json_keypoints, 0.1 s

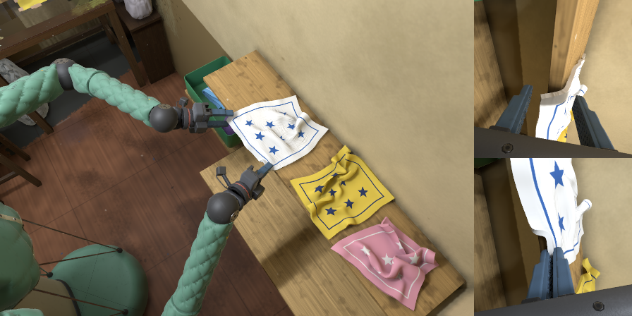R 896 -240 1123, 92 25 -31, 30 8 95, 3. L 890 -17 1116, 88 -35 -32, 29 -12 95, 51. Base. Camera 595 -554 2079, 23 37 -90, 84 -55 -2
{"right": {"points": [785.4, -269.6, 1160.2, 892.1, -240.7, 1112.1, 899.0, -238.8, 1134.0]}, "left": {"points": [784.0, 25.6, 1153.8, 900.1, -20.9, 1149.3, 879.2, -12.4, 1081.9]}, "base": [0.0, 0.0, 0.000]}

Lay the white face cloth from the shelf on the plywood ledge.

{"right": {"points": [785.5, -269.6, 1159.9, 892.4, -240.6, 1112.5, 898.8, -238.9, 1132.7]}, "left": {"points": [785.9, 26.4, 1150.7, 902.8, -20.4, 1148.7, 880.4, -11.4, 1076.6]}}
